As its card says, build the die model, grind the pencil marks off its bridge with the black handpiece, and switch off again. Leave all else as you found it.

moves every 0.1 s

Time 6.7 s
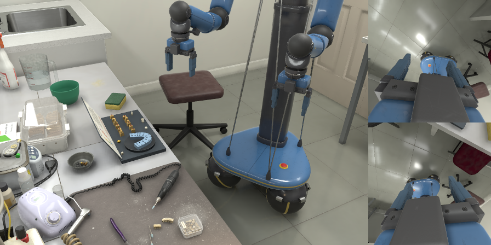C533 R495637556500600500416500554094e534602621 L590651506500600500416500554094e630608573

hold
R500497500 L500497500
R500490500e500491500 L500490500e500491500
R500482500e500482500 L500482500e500482500
R500479500e500478500 L500479500e500478500
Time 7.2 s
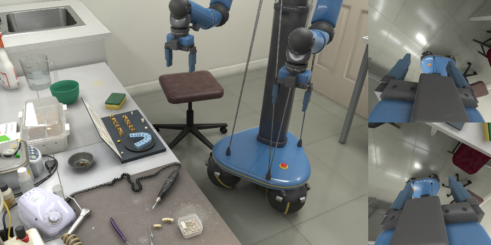C533 R495631556500600500416500554094e534598621 L589645506500600500416500554094e630604573

R501483501e501481501 L501483501e500481501
R501490501e501489501 L501490501e500489501
hold
hold
hold
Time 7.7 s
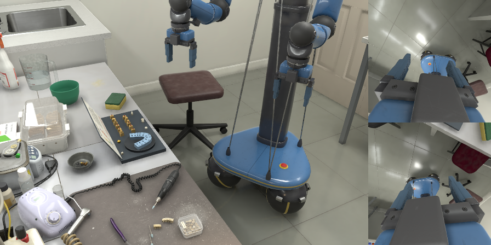C533 R495628556500600500416500554094e534593621 L590642506500600500416500554094e631599573

hold
R500499500
B501500500
B502502498
B505504496
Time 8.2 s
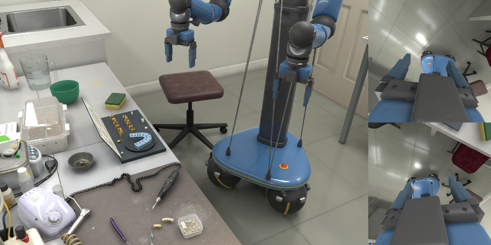C533 R495627556500600500416500554094e534593621 L589641506500600500416500554094e630599572

B508506495
B511507494
B513508491
B515510489
L499500500 B517512488
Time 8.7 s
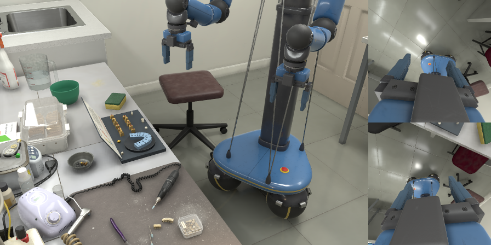C533 R492628552500600500417500556094e533593616 L585642499500600500417500556094e628599564

B520513487
B522515486
B524516484
B525517483
B527518482
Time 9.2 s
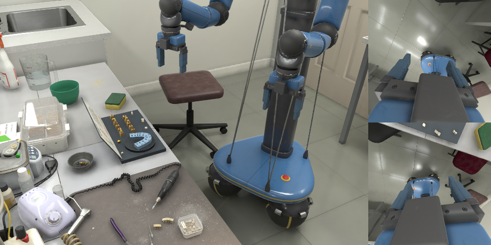C533 R486628543500600500421500562094e532593606 L576642484500600500421500562094e623599549

B529520481
B531520479
B532521478
B533522478
B534523478
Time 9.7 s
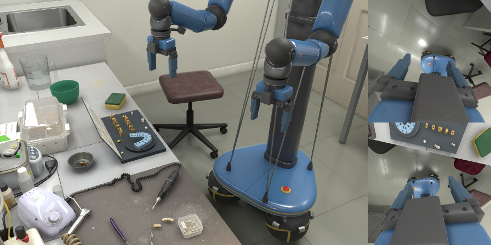C533 R478628533500600500427500568094e528593592 L562642467500600500427500568094e615599528

B535523477
B535523476
B536524475
B536524476
B536524476
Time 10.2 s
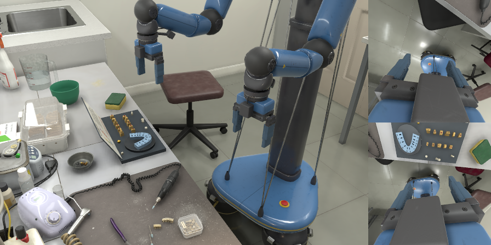C533 R467628522500600500433500574094e523593576 L545642449500600500433500574094e604599504

B536524476
B536524476
B536523476
B535523476
B534523477
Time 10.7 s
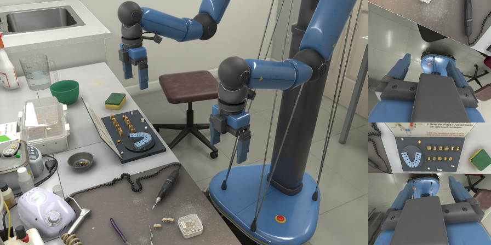C533 R457628514500600500440500580094e517593561 L528642434500600500440500580094e590599482

B533522478
B532521479
B530520480
B528519481
B527518482
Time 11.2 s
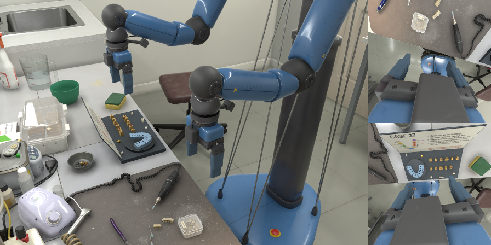C533 R445628505500600500447500585094e510593549 L509642420500600500447500585094e576599464

B526517482
B524516484
B521515486
B519513487
B517511488
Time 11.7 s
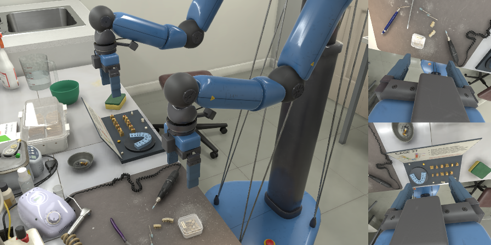C533 R437628500500600500452500588094e504593540 L496642411500600500452500588094e565599451

B515510490
B513509492
B510507493
B507505495
B505503496
